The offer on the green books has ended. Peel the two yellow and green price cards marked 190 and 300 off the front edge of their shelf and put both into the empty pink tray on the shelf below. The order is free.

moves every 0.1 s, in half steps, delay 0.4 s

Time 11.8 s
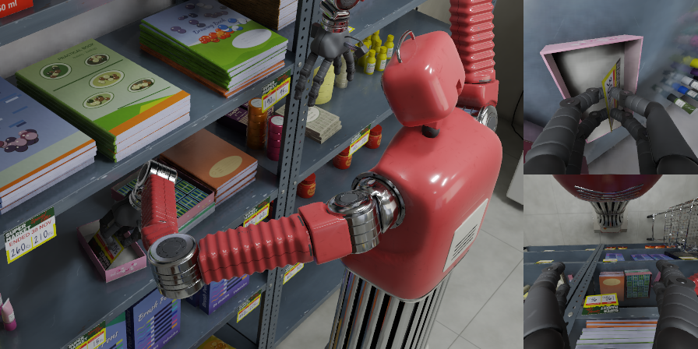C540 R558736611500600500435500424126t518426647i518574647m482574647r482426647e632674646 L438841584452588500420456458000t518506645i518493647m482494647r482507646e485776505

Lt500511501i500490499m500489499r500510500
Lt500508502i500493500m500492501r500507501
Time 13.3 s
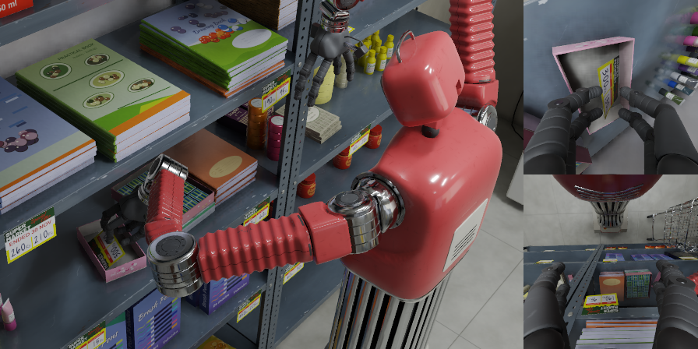C540 R558736611500600500435500424126t518426647i518574647m482574647r482426647e632674646 L442835584444583497424447462027t518522647i518479647m482479646r482521647e484775505

L549462527502534547500
L553464529504536548500
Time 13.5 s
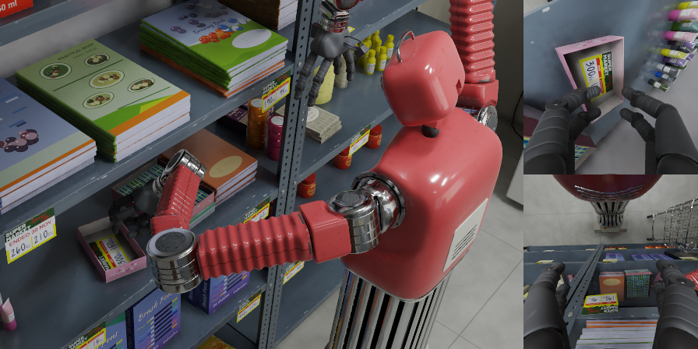C540 R558736611500600500435500424126t518426647i518574647m482574647r482426647e632674646 L446828586434575497430436468029t518523647i518477647m482477646r482523647e484773506

L558464532506534549500
L560466532508532548500
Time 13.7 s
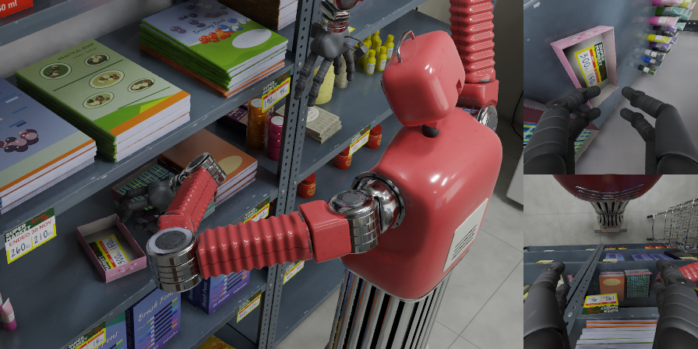C540 R558736611500600500435500424126t518426647i518574647m482574647r482426647e632674646 L451823588423563505438425476030t518523647i518477647m482477646r482523647e484772506

L563466536512534550500
L564468539513532548500
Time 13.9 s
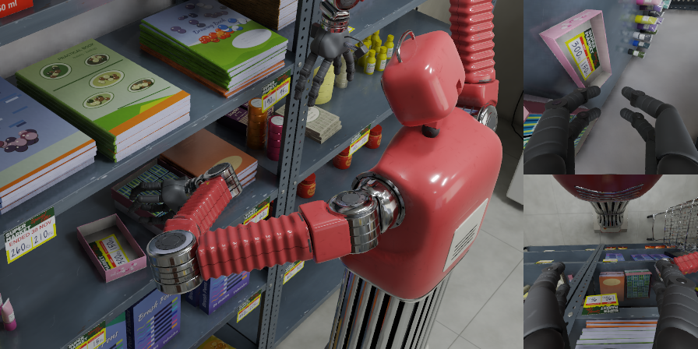C540 R558736611500600500435500424126t518426647i518574647m482574647r482426647e632674646 L456819592414548516449416482030t518523647i518477647m482477646r482523647e484773505

L571468542515530549500e502524534
L575470544517530550500e502524543
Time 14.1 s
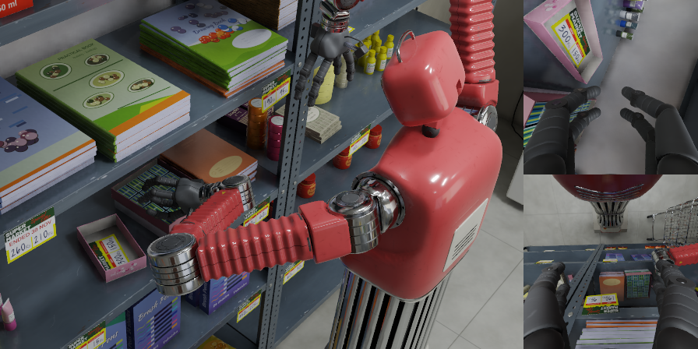C540 R558736611500600500435500424126t518426647i518574647m482574647r482426647e632674646 L462815596409532528463408486030t518523647i518477647m482477646r482523647e484775506

L577470547518528551500e506532549
L581470549520526551500e515552544
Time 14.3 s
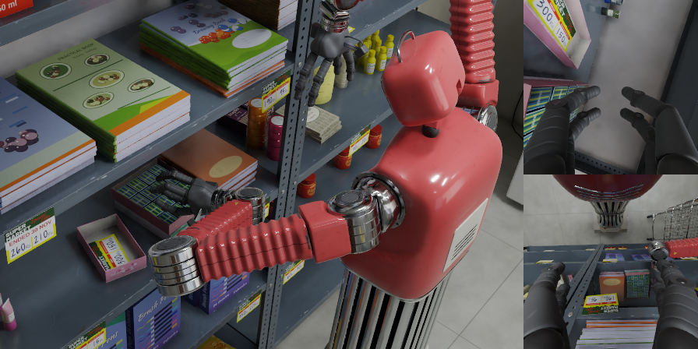C540 R558736611500600500435500424126t518426647i518574647m482574647r482426647e632674646 L469811600409515540478404485030t518523647i518477647m482477646r482523647e485778507

L586468551522522552500e523566541
L590470553522518552500e525562549
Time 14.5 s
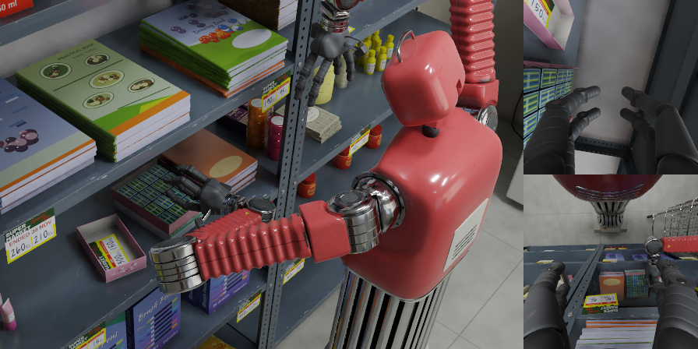C540 R558736611500600500435500424126t518426647i518574647m482574647r482426647e632674646 L476807605413497549493402482030t518523647i518477647m482477646r482523647e485780510

L593466557523516555500e529558560
L598466559523512555500
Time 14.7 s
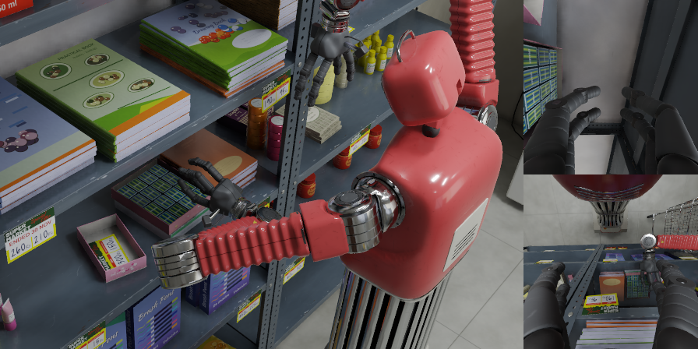C540 R558736611500600500435500424126t518426647i518574647m482574647r482426647e632674646 L485804610421478557509404475030t518523647i518477647m482477646r482523647e485783515

L602464561523508555500e532544577
L600460560521502554500e534532578
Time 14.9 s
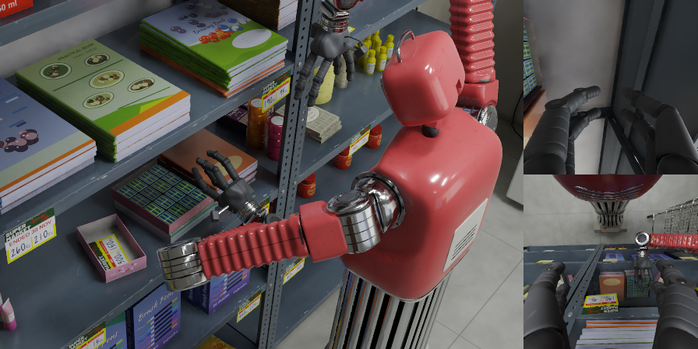C540 R558736611500600500435500424126t518426647i518574647m482574647r482426647e632674646 L494801616431459560525409467030t518523647i518477647m482477646r482523647e488790520

L598458559519496553500e534518584
L588458552517494548500e525500583
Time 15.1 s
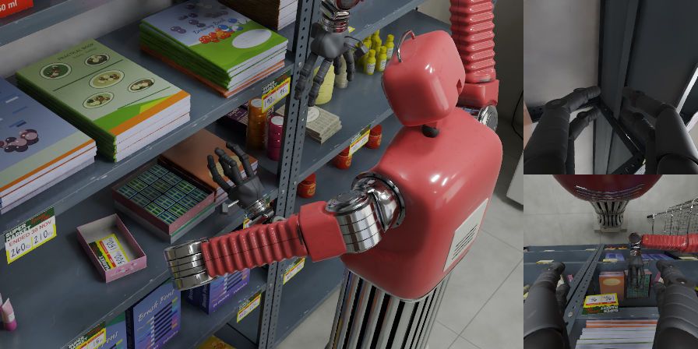C540 R558736611500600500435500424126t518426647i518574647m482574647r482426647e632674646 L505797622444442559541419458030t518523647i518477647m482477646r482523647e490796526

L565468539513494535500
L544476525509496524500
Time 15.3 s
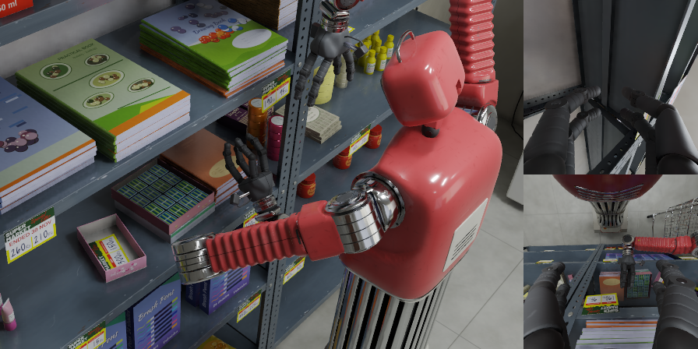C540 R558736611500600500435500424126t518426647i518574647m482574647r482426647e632674646 L516793629458427555554432451030t518523647i518477647m482477646r482523647e494801535

L522486510
L508494502500500504500
